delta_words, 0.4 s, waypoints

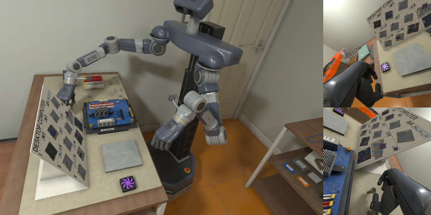R -426 736 917, 0 100 0, -17 0 -99, 14, tips 17 27 106, 17 67 108, 6 44 74, -10 40 66, -21 39 60. L 84 615 576, 0 100 0, 81 0 58, 4, tips 18 -33 107, 18 -61 108, 6 -43 74, -10 -40 66, -21 -39 59. Base. Camera 797, 8 58 81, 99 -14 0

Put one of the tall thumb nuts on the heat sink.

R right 1 down 20t500500500i499500500m500500500r500500500l500500500 L right 0 close 1t500500500i500501500m500500500r500500500l501500499 B500500500
